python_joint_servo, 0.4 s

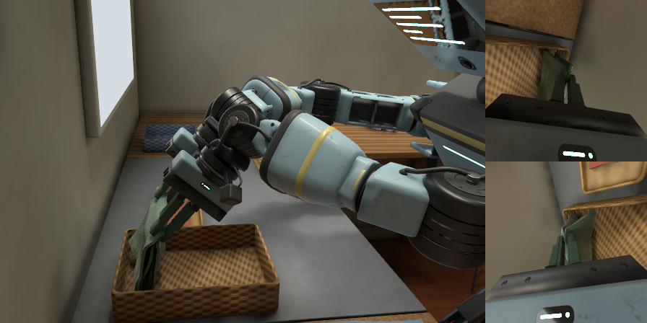R joints 132 6 -91 55 64 -68 -35, 771 -38 147, 65 0 -76, -76 -1 -65, 7. L joints 126 15 -80 64 56 -74 -39, 770 109 146, 65 2 -76, 76 0 65, 8. Torso joints 283. Base. Camera 737 757 472, -14 -94 -31, -99 14 2
right.servo_j([2.307, 0.097, -1.589, 0.969, 1.117, -1.195, -0.618])
right.gripper.move(0.007)
left.servo_j([2.204, 0.270, -1.392, 1.121, 0.969, -1.294, -0.688])
left.gripper.move(0.008)
torso.move(0.283)
base.move(0.000, 0.000, 0.000)

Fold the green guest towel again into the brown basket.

right.servo_j([2.249, 0.138, -1.594, 1.074, 1.264, -1.320, -0.602])
right.gripper.move(0.005)
left.servo_j([2.126, 0.311, -1.376, 1.220, 1.101, -1.442, -0.671])
left.gripper.move(0.005)
